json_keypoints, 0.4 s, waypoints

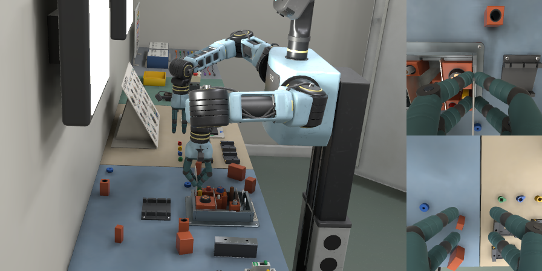R 379 -322 1051, 0 0 -100, 0 -100 0, 37, tips 19 -27 131, 19 27 131, -19 27 131, -19 -27 131. L 329 44 1013, 1 0 -100, 100 0 1, 0, tips 18 6 130, 19 -7 131, -19 -7 131, -19 6 131. Base. Camera 436 1490 1722, -8 -93 -36, -100 6 6
{"right": {"points": [379.5, -321.9, 1171.1, 379.3, -293.1, 1051.2, 379.0, -350.5, 1051.1], "thumb": [18.7, -26.7, 130.6], "index": [18.6, 26.9, 130.9], "middle": [-18.6, 26.6, 131.2], "ring": [-18.6, -26.8, 131.0]}, "left": {"points": [327.1, 43.4, 1133.4, 338.8, 43.5, 1013.5, 318.8, 43.5, 1013.2], "thumb": [18.3, 5.9, 130.0], "index": [18.6, -6.8, 130.5], "middle": [-18.6, -7.1, 130.8], "ring": [-18.6, 5.7, 130.8]}, "base": [0.0, 0.0, 0.000]}

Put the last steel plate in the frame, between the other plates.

{"right": {"points": [379.4, -321.9, 1171.0, 379.2, -293.4, 1051.0, 379.0, -350.4, 1051.0], "thumb": [18.7, -26.9, 130.6], "index": [18.6, 27.0, 131.0], "middle": [-18.6, 25.9, 130.6], "ring": [-18.6, -27.0, 130.4]}, "left": {"points": [220.1, 43.3, 1127.1, 230.2, 43.4, 1007.1, 210.2, 43.4, 1007.1], "thumb": [18.3, -12.1, 119.4], "index": [18.6, 21.9, 111.1], "middle": [-18.6, 22.8, 111.0], "ring": [-18.6, -23.7, 110.1]}, "base": [0.1, 0.0, 0.000]}
